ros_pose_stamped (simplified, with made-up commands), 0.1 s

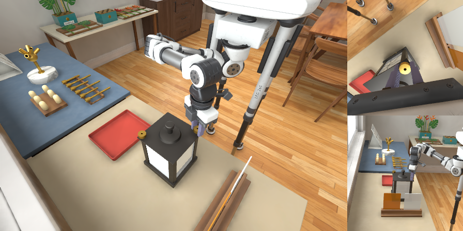R 647 77 207, 0 0 -100, 36 93 0, 26. Base. Camera 995 247 662, -55 -43 -71, -61 79 -1
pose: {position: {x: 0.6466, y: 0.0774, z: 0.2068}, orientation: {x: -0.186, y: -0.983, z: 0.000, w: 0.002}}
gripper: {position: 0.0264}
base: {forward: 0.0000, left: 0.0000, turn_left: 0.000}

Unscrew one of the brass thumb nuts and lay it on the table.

pose: {position: {x: 0.6460, y: 0.0775, z: 0.2100}, orientation: {x: 0.079, y: -0.997, z: 0.001, w: 0.001}}
gripper: {position: 0.0000}
base: {forward: -0.0001, left: 0.0000, turn_left: 0.000}
